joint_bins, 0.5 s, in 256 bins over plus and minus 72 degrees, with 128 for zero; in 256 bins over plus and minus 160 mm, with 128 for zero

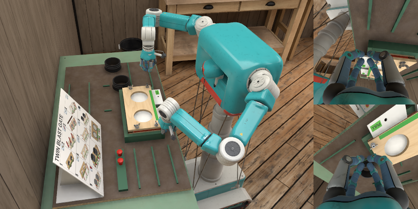R joints 65 65 -50 124 -88 100 -112, 375 -249 189, 0 -1 -100, 100 6 0, 13, tips 0 -14 123, 13 0 123, 0 13 123, -13 0 123. L joints 53 46 -43 106 -91 93 102, 411 151 128, -15 -35 -93, 75 57 -34, 14, tips 0 14 123, 13 0 123, 0 -14 123, -13 0 123. Torso joints 481. Base. Camera 797 1040 1135, -26 -70 -67, -94 33 2

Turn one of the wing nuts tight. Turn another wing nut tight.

123 117 119 123 113 122 77 27 128 128 128 128 128 128 128 128 128 128 128 128 158 104 101 112 111 138 152 28 128 128 128 128 128 128 128 128 128 128 128 128 127 128 128 128
